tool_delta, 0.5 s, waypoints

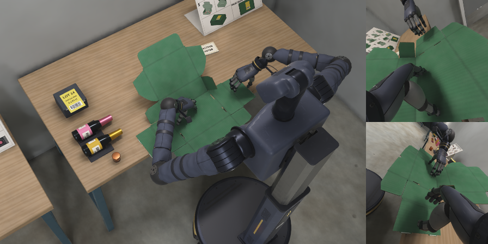R 346 1669 1208, -8 100 -3, -93 -8 -37, 60, tips 15 9 124, 21 84 125, 4 84 125, -13 85 122, -27 83 111. L 79 1707 1068, 2 100 3, -67 3 -74, 96, tips 15 12 123, 21 -106 124, 4 -106 125, -13 -107 121, -28 -105 102. Base. Camera 2502, 3 86 52, 100 -4 0

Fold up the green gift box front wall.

R499500501500500500521t514485500i500508500m500515500r500515499l501507498 L500502510497501499492t500496501i500500500m498500500r500500500l500500500 B500500500
